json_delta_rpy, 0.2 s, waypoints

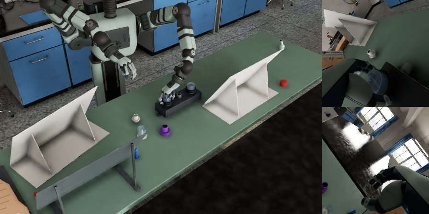R 555 -113 308, 31 12 -94, 88 35 33, 29, tips 12 18 104, 20 60 105, 5 60 105, -8 34 56. L 517 100 74, 0 -1 -100, -3 100 -1, 51, tips 14 -8 105, 20 -72 105, 5 -71 105, -9 -36 47. Base. Camera 1681 -562 1097, -69 37 -62, 47 88 0

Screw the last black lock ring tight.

{"right": {"position": {"x": -0.2, "y": -0.2, "z": 0.0}, "thumb": {"thumb_x": -0.2, "thumb_y": -0.2, "thumb_z": 0.3}, "index": {"index_x": 0.0, "index_y": -0.1, "index_z": 0.0}, "middle": {"middle_x": 0.0, "middle_y": -0.4, "middle_z": 0.0}, "ring": {"ring_x": 0.0, "ring_y": 0.0, "ring_z": 0.7}}, "left": {"position": {"x": -0.7, "y": 0.4, "z": 0.2}, "rotation": {"roll": 0.4, "pitch": -0.1, "yaw": -27.2}, "grip": 0.44, "thumb": {"thumb_x": 0.0, "thumb_y": -20.2, "thumb_z": -2.9}, "index": {"index_x": -0.9, "index_y": 12.5, "index_z": -1.1}, "middle": {"middle_x": 0.2, "middle_y": 10.9, "middle_z": -2.1}, "ring": {"ring_x": 0.1, "ring_y": 0.1, "ring_z": 0.0}}, "base": {"forward": -0.1, "left": 0.1, "turn_left": 0.0}}
